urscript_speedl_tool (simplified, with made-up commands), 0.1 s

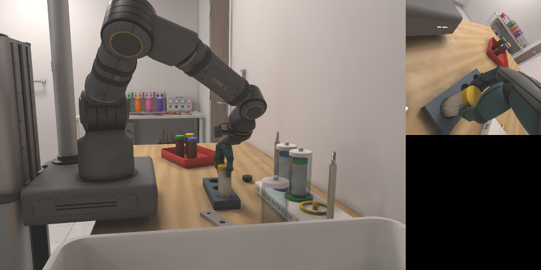R 58 234 847, 0 100 0, -35 0 94, 28, tips 13 19 104, 20 60 105, 5 60 105. Base. Camera 328, 0 16 99, 100 0 0

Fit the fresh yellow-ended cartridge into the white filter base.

speedl(in_tool([-0.010, -0.004, -0.050, 0.00, 0.00, 0.00]), a=5)
rq_move(212)
set_thumb([0.000, 0.000, 0.000])
set_index([0.000, 0.000, 0.000])
set_middle([0.000, 0.000, 0.000])
set_base([0.000, 0.000, 0.00])
